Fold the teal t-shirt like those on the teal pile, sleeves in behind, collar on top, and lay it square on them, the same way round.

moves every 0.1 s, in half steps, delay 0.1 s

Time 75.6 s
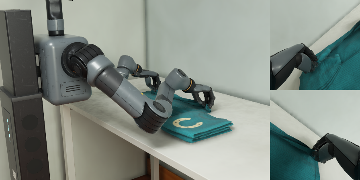C514 R576614638529594515584467544000t518548620i525561625m506558624r487553621e512590535 L523611700526595514416530455000t517454621i524442625m506444624r487449621e405589711

R486500492499500502500 L484500491
R486498492 L484502491
R486498492 L484502491
R488500493 L487500490
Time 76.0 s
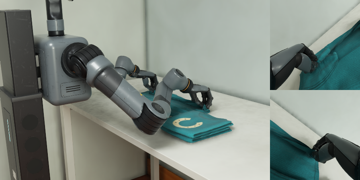C514 R573614636529595515584468544000t518548620i525561625m506558624r487553621e511590533 L520611698526595514416530456000t517454621i524442625m506444624r487449621e403589712

R491500496 L490500493
R495502498
hold
hold
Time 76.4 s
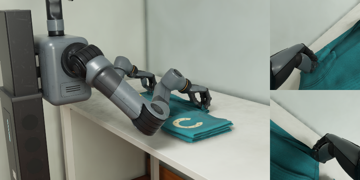C514 R571614635529595515584467544000t518548620i525561625m506559624r487553621e510591532 L518611697526595514416530455000t517454621i524442625m506444624r487449621e401590712

hold
hold
R500498500498500504500t504522487i498477490m500489495 L500498500497500501500t505474486i498521490m500510495
R500496500498500505500t501509496i499486495m500494498r500503500 L500496500497500503500t502488495i499513495m500505498r500496500
R502496501495498507500t499491503i500497499m500501500r499508500e514486504 L502496501498500505500t500507502i500500499m500497500r499492500
